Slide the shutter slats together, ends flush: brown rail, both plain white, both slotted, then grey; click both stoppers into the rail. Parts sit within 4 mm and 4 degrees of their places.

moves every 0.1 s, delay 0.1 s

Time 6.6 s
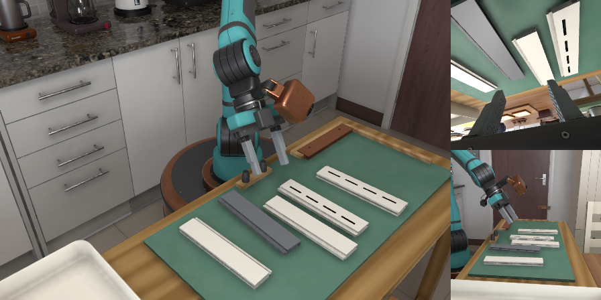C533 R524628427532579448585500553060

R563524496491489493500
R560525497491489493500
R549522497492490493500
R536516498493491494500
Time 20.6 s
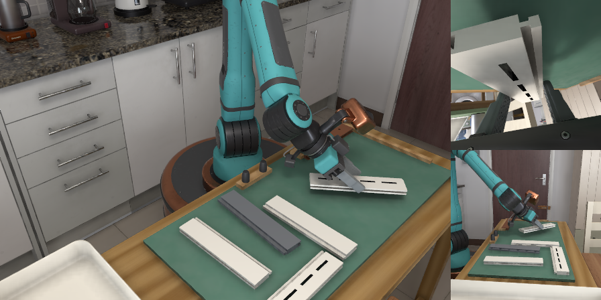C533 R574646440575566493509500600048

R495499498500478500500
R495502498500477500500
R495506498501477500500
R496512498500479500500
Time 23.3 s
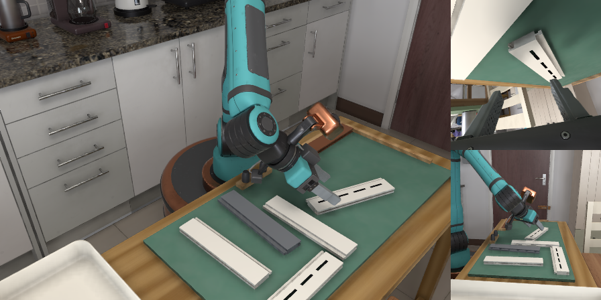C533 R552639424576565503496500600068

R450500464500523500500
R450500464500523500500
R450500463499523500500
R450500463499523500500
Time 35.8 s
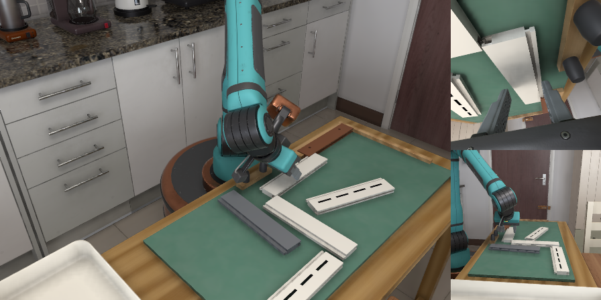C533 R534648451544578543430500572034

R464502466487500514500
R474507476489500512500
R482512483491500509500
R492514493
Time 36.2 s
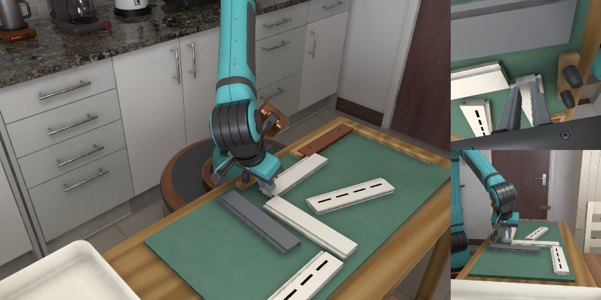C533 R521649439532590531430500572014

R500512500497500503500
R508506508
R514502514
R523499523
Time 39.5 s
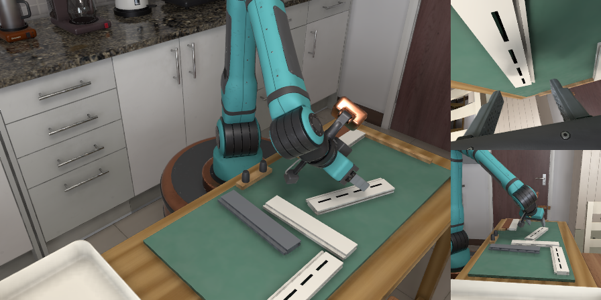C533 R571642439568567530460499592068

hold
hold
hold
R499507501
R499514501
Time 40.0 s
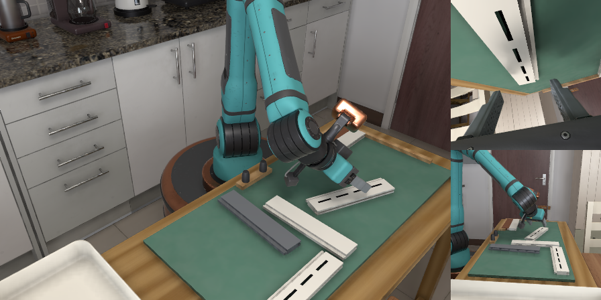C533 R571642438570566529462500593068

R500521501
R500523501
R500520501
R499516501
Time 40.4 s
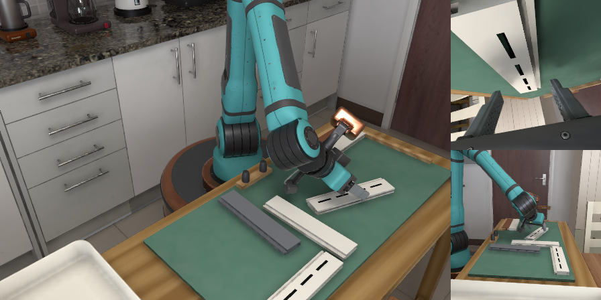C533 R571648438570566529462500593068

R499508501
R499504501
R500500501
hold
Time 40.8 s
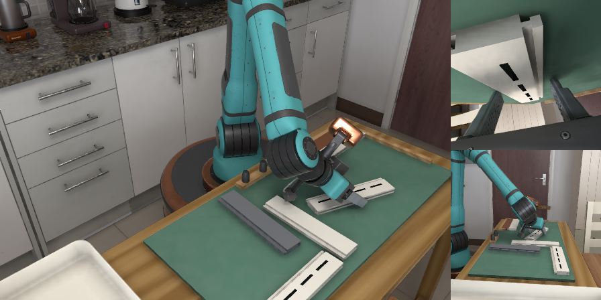C533 R571653438570566529462500593068

R500499501500500499474
hold
hold
hold
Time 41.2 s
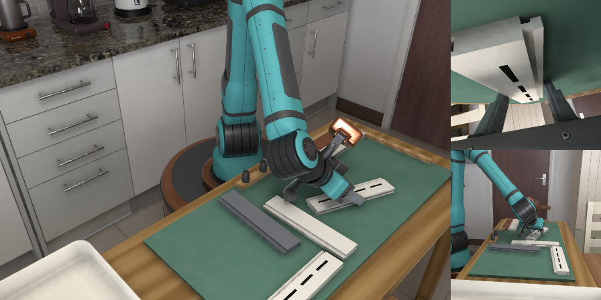C533 R571653438570565529462500593048

R500497501
R500491501
R499484502500499500500
R497480504500494500500
R496483506500490500500
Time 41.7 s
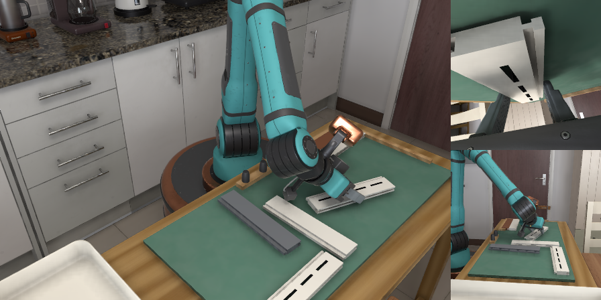C533 R571651438570565529462500593048

R496496506500488500500
R497509505500490500500
R498516504500493500500
R499515503
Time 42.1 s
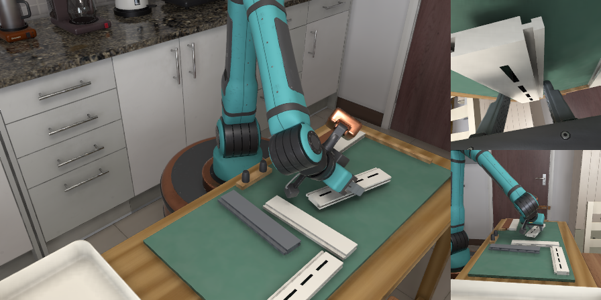C533 R570649440566566537451500587048

hold
R500503501500500500515
hold
hold
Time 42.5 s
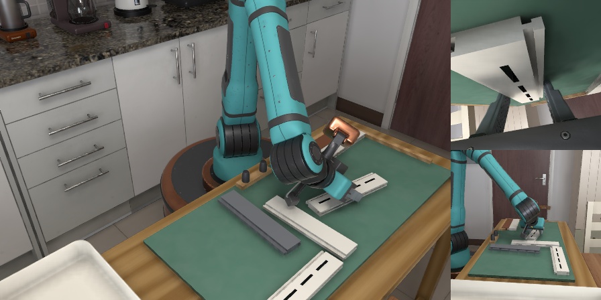C533 R570653441565565539449500586052

hold
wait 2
R499495501
R499490500500501500500
R497485498500506500500
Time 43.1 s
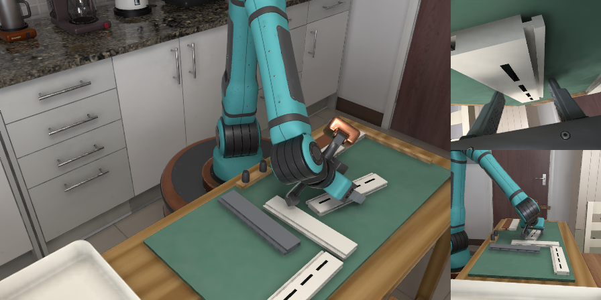C533 R570653441565565539449500586063

R495482495500511500500
R490478489500517500500
R486475484499521500505
R483476481499523500500
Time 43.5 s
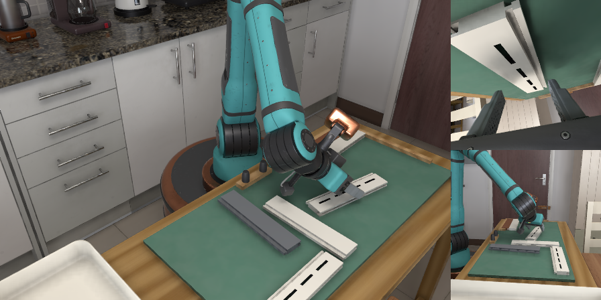C533 R568647438569565530461499592065

R483482480499524500500
R482489479500525499500
R482495479500525499500
R481497480500525500500
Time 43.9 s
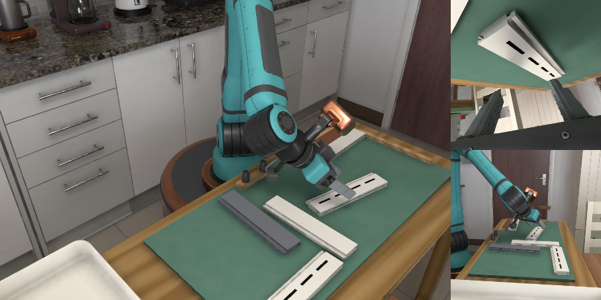C533 R561641430576565506493500600068

R482498480499524500500
R482498479499524500500
R482499480499524500500
R482500480500525500500
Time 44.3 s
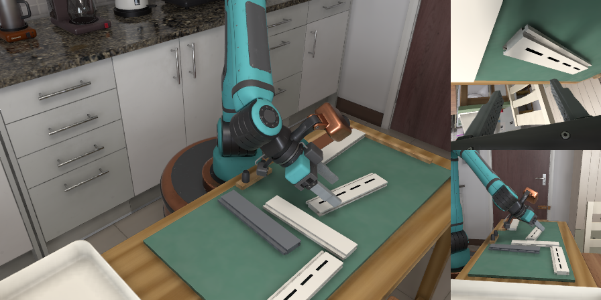C533 R556640423575565487518500598068

R482499480500525500500
R481500480499525500500
R481500480499524500500
R482502480499524500500
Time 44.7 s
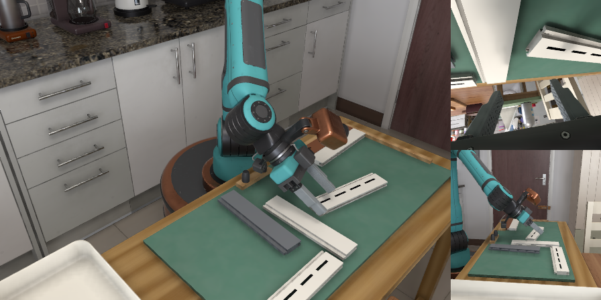C533 R550641416568565466546499589068

R484504482499524500500
R488504486499522500500
R491503491500518500500
R495500496500511501500
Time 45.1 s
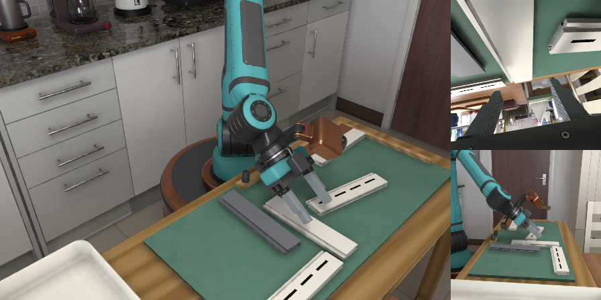C533 R544642410556564448568500573068

hold
hold
hold
R501506500
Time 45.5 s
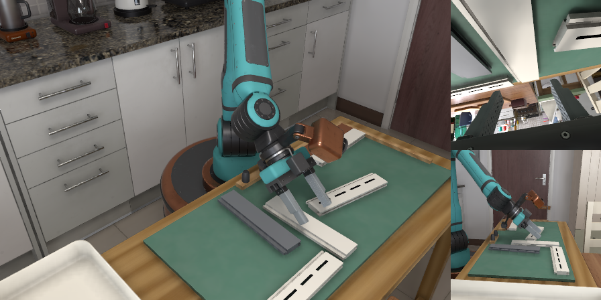C533 R543642409552565445573500568068

R501513500
R501521500500501499500
R500523501
R500520501
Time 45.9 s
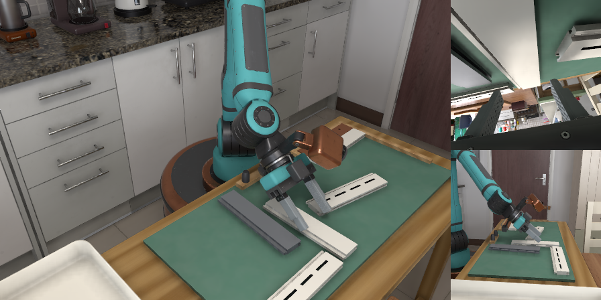C533 R544648409552565444573500568068

R499515501499500500500
R500509501
R500504501
hold
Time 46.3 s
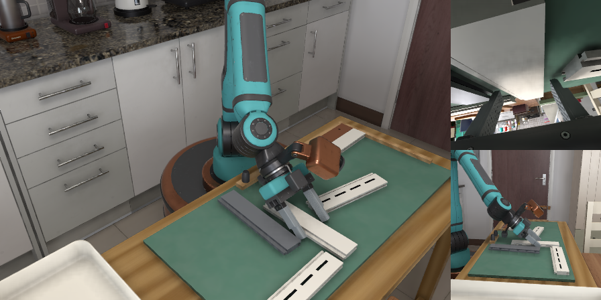C533 R544653409552564444573500568068

hold
hold
R500499501500500500474
hold
hold
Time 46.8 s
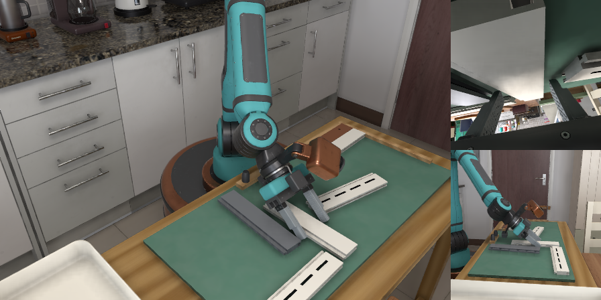C533 R544653409552564444573500568055

hold
R499495501
R499490501
R499482503501504501500
R499476506503511503500
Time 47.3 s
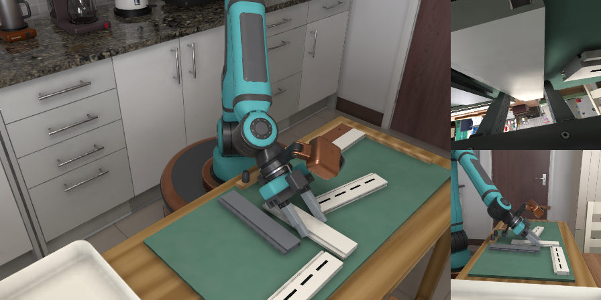C533 R544652409552564444573500568048

R499475510504516504500
R498478513504519504500
R498484514504519503500
R497490514503518502500
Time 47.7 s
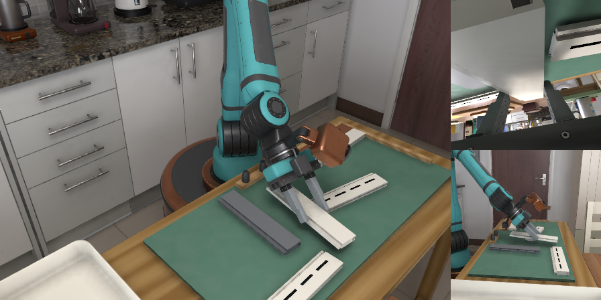C533 R543645412541569440583500556048

R497494513503517501500
R497497513502516501500
R498498512501515500500
R498498511501514500500
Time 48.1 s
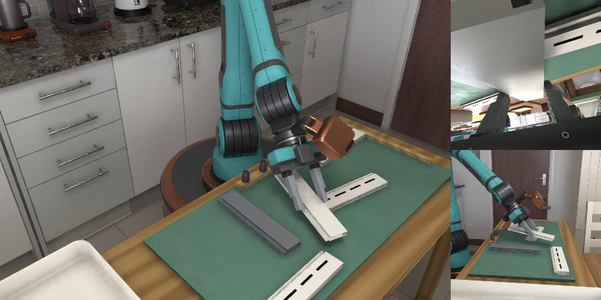C533 R542643416526572435593500538048

R498499511501513500500
R498499511501514500500
R498499512500514500500
R498498512499515500500
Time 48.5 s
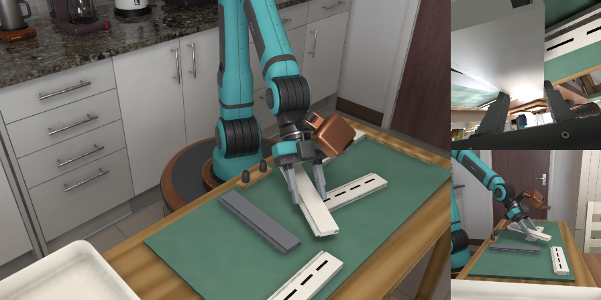C533 R542643420515573433597500522048

R497498514499516500500
R497498516499519500500
R496498518499522500500
R496498518498523500500
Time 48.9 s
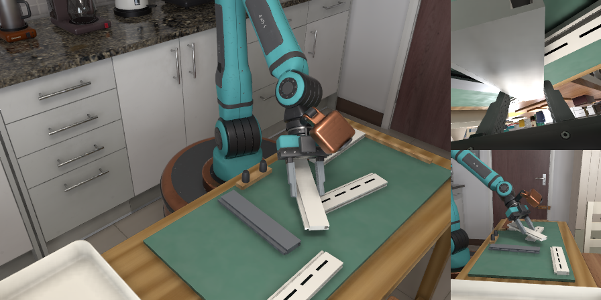C533 R541643424502572431600500504048

R496499518498523501500
R497499519497523501500
R497499519497523501500
R497498519497523501500
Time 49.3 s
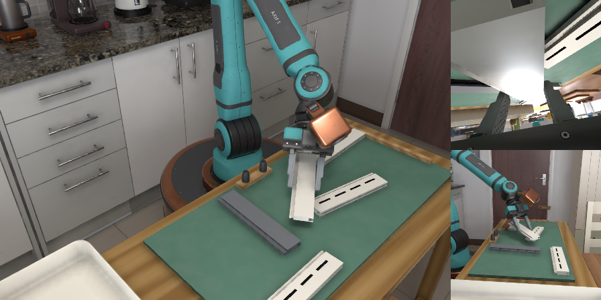C533 R540642430483570431597500476048

R497499519497523501500
R497501520497523501500
R497506519497523502500
R497514518498523502500
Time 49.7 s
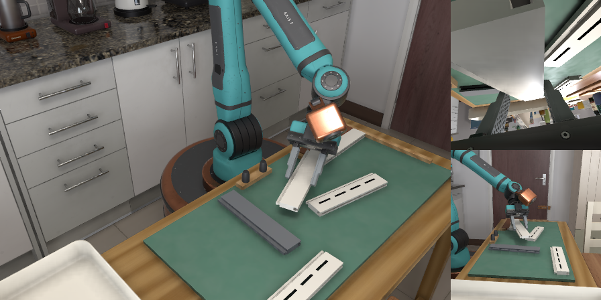C533 R539643437462567436585499448048

R498520514499520502500
R499523510499516502500
R499520506499510501500
R499515503500506501500
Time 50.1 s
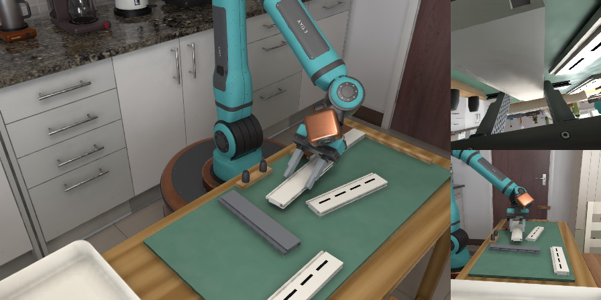C533 R538648442448565445573500431048

R499508501
hold
hold
hold
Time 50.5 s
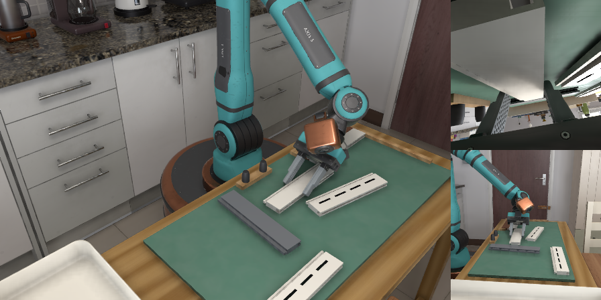C533 R538653442444564447569501428048

R500499502
R501500503499500499500
R503500504
R504500505
R505499505
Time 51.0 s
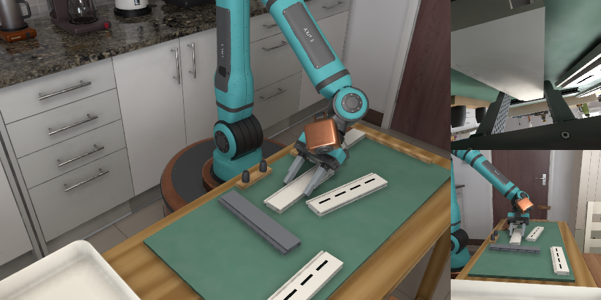C533 R538653443445564447569500428048

R505499505
R504499505
hold
hold
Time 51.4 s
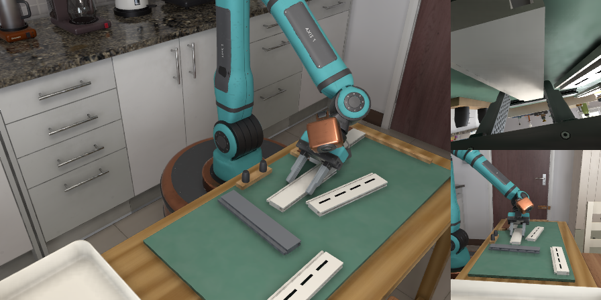C533 R540653444445564447569500428048

hold
R500499502
R504499505
R508498509
R516498516
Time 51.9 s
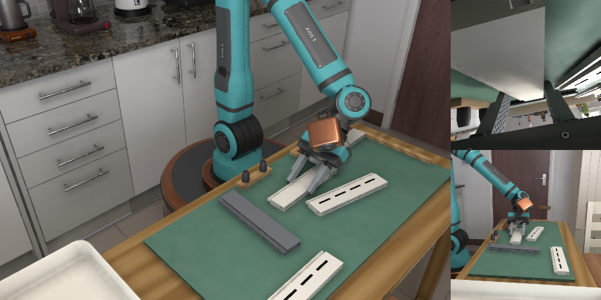C533 R541653445445564447569500428048

R522498522
R527499526
R527499527
R524499525
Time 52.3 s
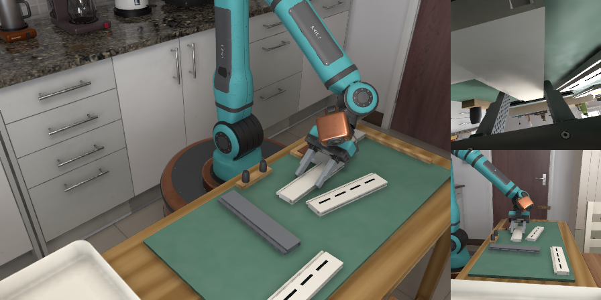C533 R547653451445564447569499428048

R520499520
R514499515
R510499511500500500514
R505499507
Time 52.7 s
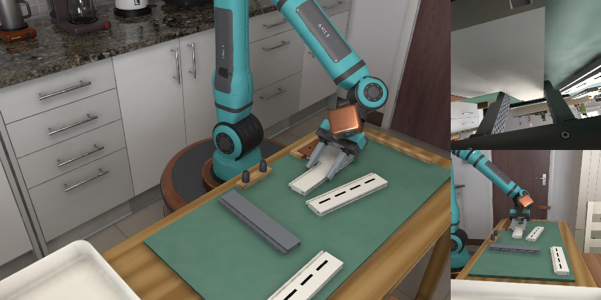C533 R555653458445564447569499428048

hold
R500500501
R499499500
R497494498
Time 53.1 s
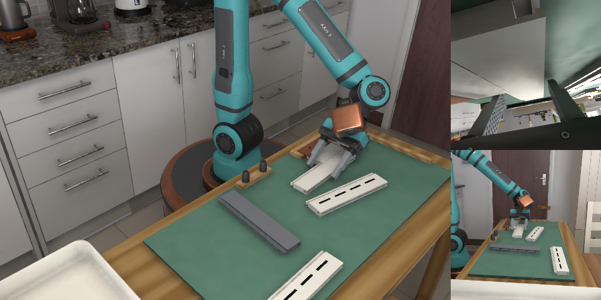C533 R556653460445564447569499428062

R493488495500499500500
R483484486
R474485476
R465490466
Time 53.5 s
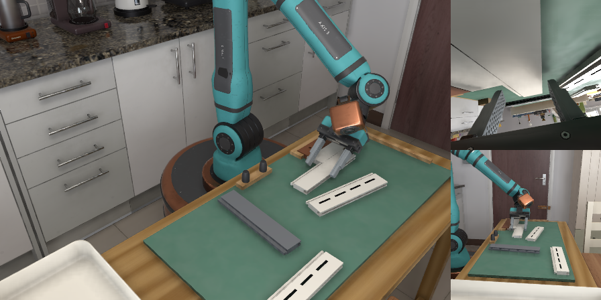C533 R554650458445564446570500428062

R462494462500500500460
R464497464500500500460
R469499470500500500460
R476506478499500501476
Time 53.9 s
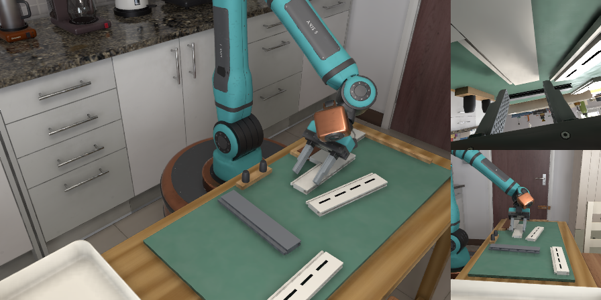C533 R542648446445565447569500428038

R484512486
R493514494
R500511501
R506505507
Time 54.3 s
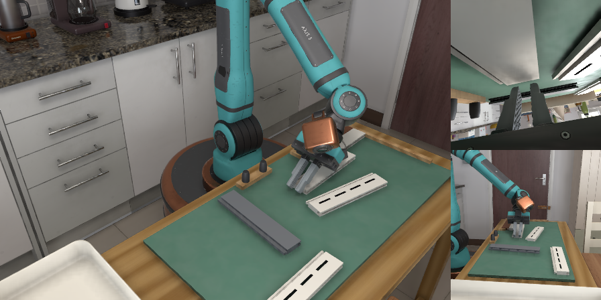C533 R536651439445564447569500428014

R511502512
R519499520
R526500527
R533500532
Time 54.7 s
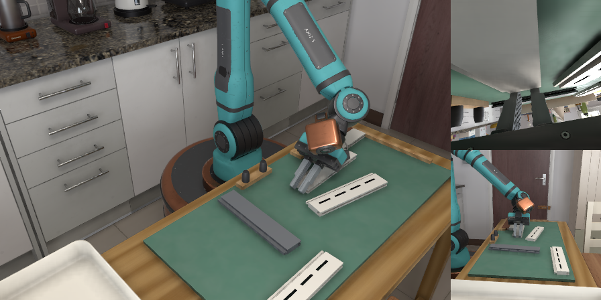C533 R539653443445564446569500428014

R535500535
R535500534
R531500531
R525500524501500499500
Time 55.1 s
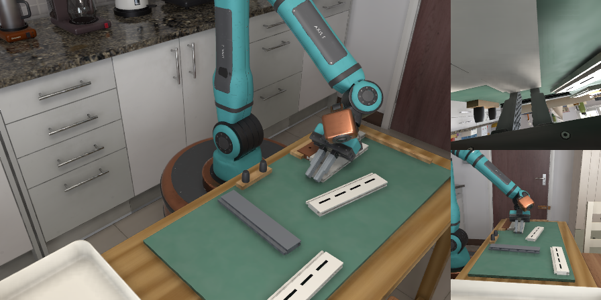C533 R551653454445563446570500428014

R518500518
R511500512
R507500508
hold
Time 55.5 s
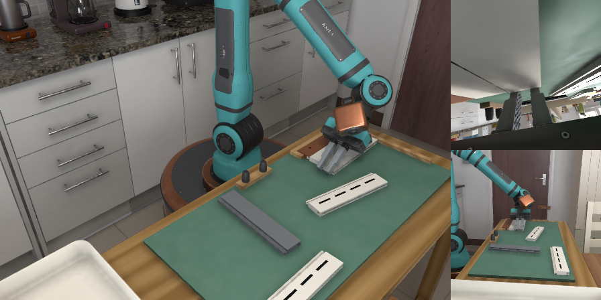C533 R558653461445564446570500428014

hold
hold
R498496499
R496491496500501500540
R499482491500503500540
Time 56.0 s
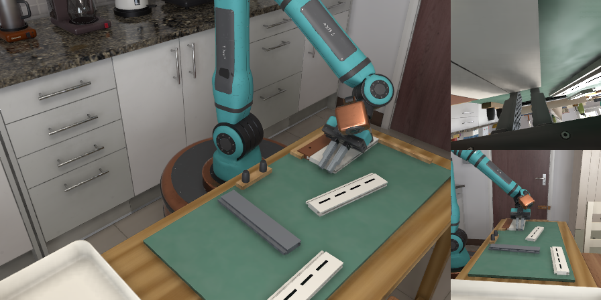C533 R559653461445564447570500428014

R506475486500505499540
R517472477501508499519
R525475468501510499500
R530484463500512500500
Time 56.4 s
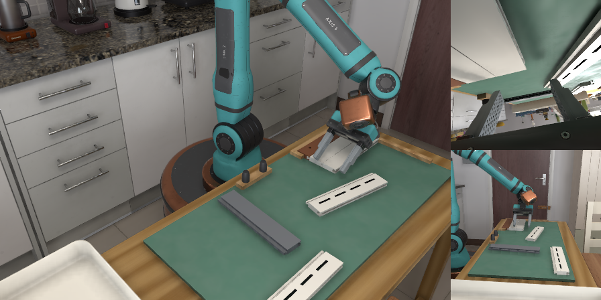C533 R561646457443565450566500425068

R529494464500512500500
R523500472500510500500
R515502481500508499500
R507500491500505499500
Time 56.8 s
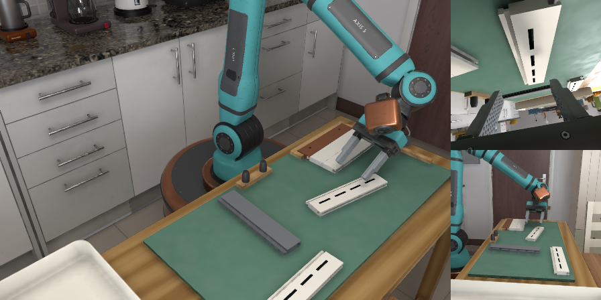C533 R571642445437565459555500416068

hold
hold
hold
R500506501
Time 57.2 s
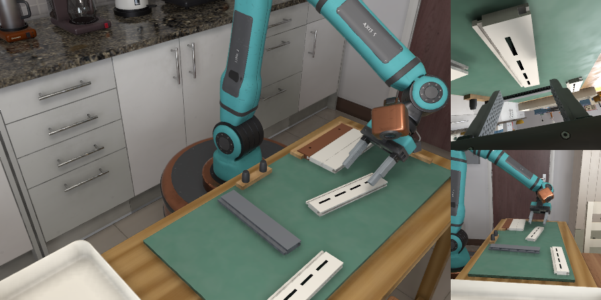C533 R573643442435566462551500414068

R500513501
R499521501
R499523501
R499520501
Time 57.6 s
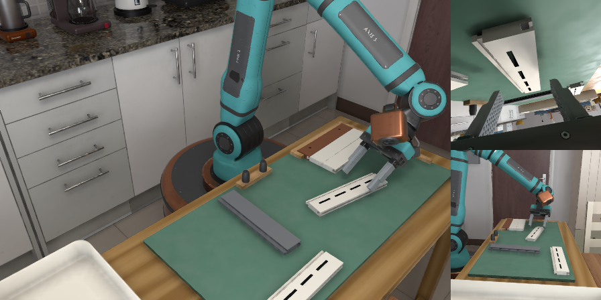C533 R573648442435566462551500414068

R499514501
R499508501
hold
hold
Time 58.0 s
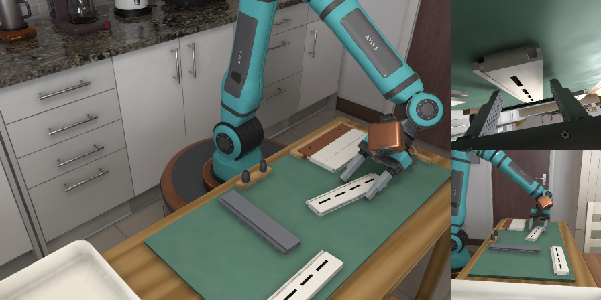C533 R573653442435566462551500414068

hold
R499499501500500500474
hold
hold
hold
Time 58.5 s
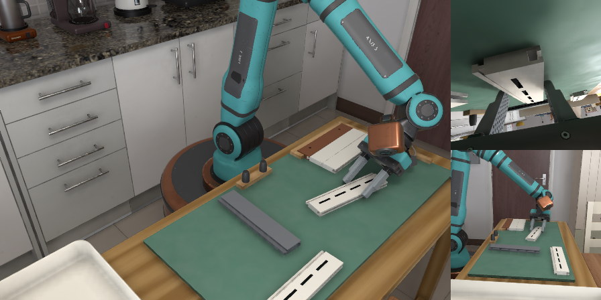C533 R573653442435566462551500414048

R499494501
R498486501
R490477501499497500500
R475471500499492500500
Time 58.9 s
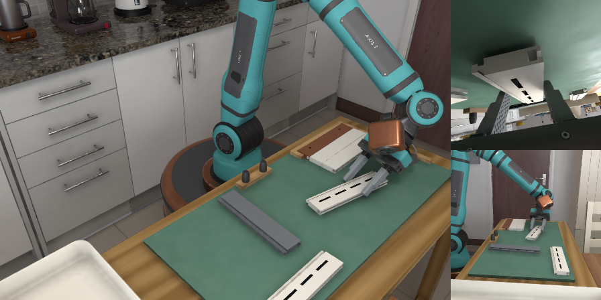C533 R572651442435566462551500414048

R459475500499488500500
R449487500500485500500
R453504500500486501500
R465518500500488501500
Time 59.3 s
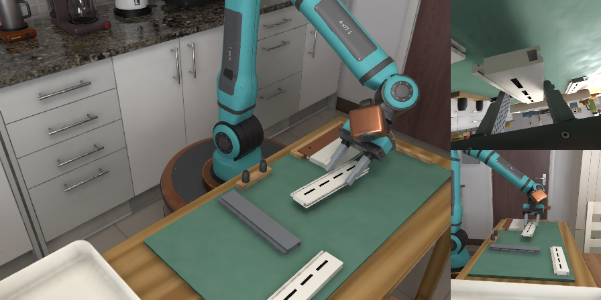C533 R559644442442566453563500422048

R480523500499492501500
R491520501
R497512501
hold
